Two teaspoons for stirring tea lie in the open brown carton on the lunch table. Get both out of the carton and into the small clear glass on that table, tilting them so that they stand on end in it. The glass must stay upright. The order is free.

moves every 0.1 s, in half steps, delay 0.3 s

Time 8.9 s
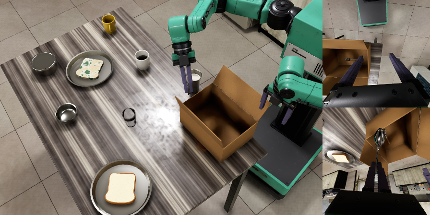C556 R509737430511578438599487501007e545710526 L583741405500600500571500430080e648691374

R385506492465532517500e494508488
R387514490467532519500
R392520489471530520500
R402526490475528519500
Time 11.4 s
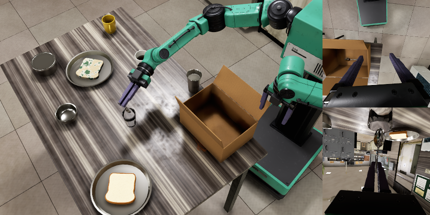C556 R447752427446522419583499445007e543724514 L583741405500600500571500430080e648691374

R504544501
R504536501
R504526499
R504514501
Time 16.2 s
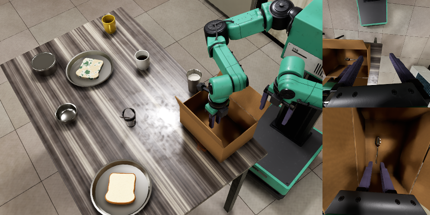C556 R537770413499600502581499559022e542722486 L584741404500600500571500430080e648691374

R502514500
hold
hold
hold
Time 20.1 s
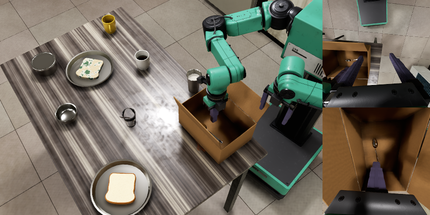C556 R535763417502600491588502548000e541721494 L584741405500600500571500430080e648691374

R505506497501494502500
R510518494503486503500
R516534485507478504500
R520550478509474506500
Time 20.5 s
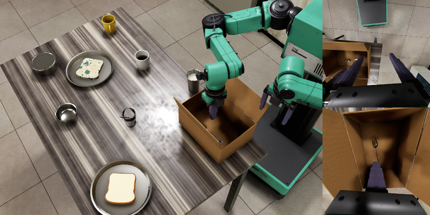C556 R535762417503600490588502548000e540720495 L583741404500600500571500430080e648691374

R520558476507476506500
R517554479505480503500
R513542489504486501500
R508530494502492500500
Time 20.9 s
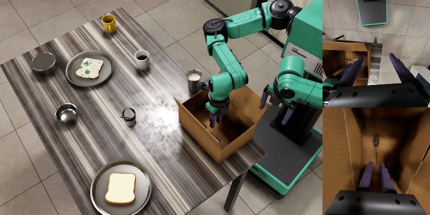C556 R538771413501600496579501561022e541723490 L584741405500600500571500430080e648691374

R502518499502496500500
R502506500
hold
hold
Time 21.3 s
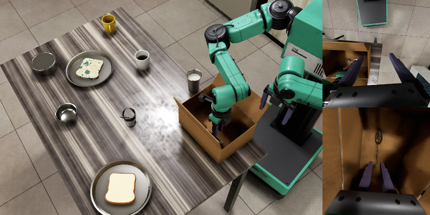C556 R540780411501600500573500568022e543726486 L584741405500600500571500430080e648691374

R501500502
R501512502
R501524502
R501534502500498502500
R501538502
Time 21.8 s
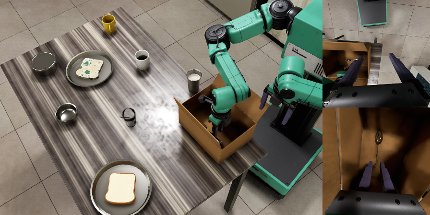C556 R540781411501600500573500569022e543726485 L584741405500600500571500430080e648691374

R501536502
R501528502498500500500
R503520503
R501512502
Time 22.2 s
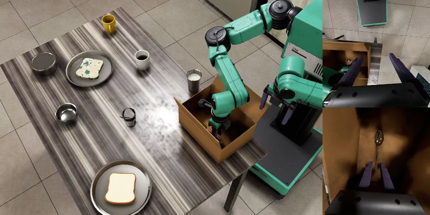C556 R540789411500600500572500569022e544729486 L584741405500600500571500430080e648691374

R502506500
hold
R502500500
hold
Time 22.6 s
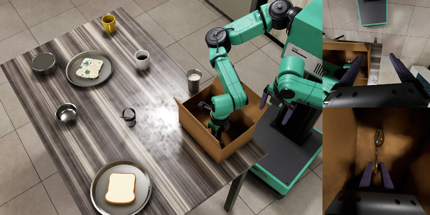C556 R540793411500600499572500569022e544731487 L584741405500600500571500430080e648691374

R502500500500500500478
hold
hold
hold
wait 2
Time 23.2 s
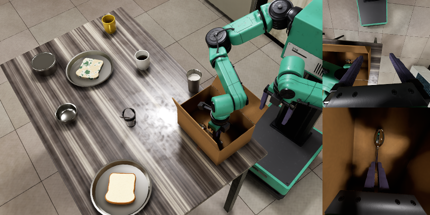C556 R540793411500600499572500569007e544731486 L584741405500600500571500430080e648691374

R501482502
R501460502
R499436504498502500500
R496422509497506497500e488466507
R491408514493510494500
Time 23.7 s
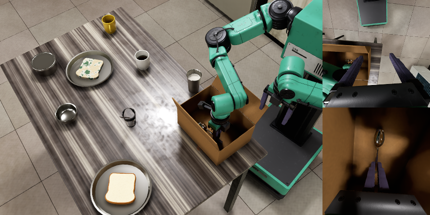C556 R540791411500600499572500569006e544731487 L583741405500600500571500430080e648691374

R485398519490514491500
R478398524488520489500
R469400526485524486500
R461404528481526485500
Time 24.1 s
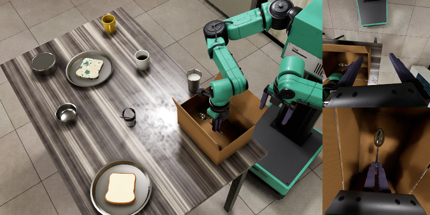C556 R538773413503600495576502565006e542724490 L584741405500600500571500430080e648691374

R452410530477530484500
R442418530473534485500
R430426527468536486500
R420436527466538488500
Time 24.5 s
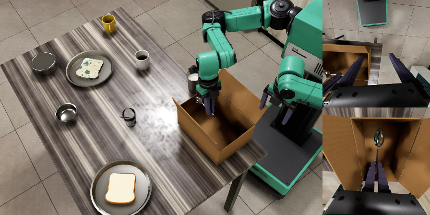C556 R530752419510598481587501550006e540718499 L584741405500600500571500430080e648691374

R412446525463540489500
R405456521461540493500
R399468518458540496500
R394480514459538499500e513500540
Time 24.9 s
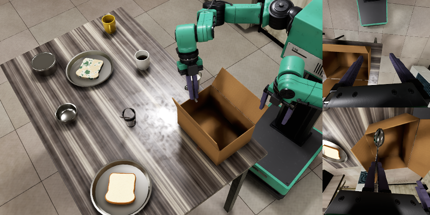C556 R514737425511589455597500524006e541715510 L583741405500600500571500430080e648691374

R391488512458538503500
R388498507460538505500
R388510505461536507500
R390522503463534510500
